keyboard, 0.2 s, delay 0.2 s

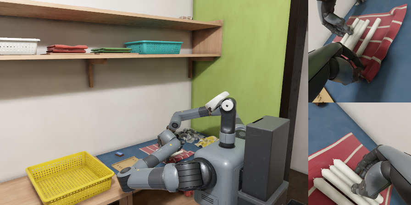R 56 625 1475, 3 100 -2, -72 3 70, 23, tips 15 23 124, 25 64 125, 6 62 125, -14 63 121. L 73 638 1287, -1 100 -1, 12 -1 -99, 0, tips 19 -58 117, 25 -65 123, 6 -42 122, -13 -53 121. Base. Camera 663, 0 20 98, 100 2 0

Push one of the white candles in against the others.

R> r3 x1
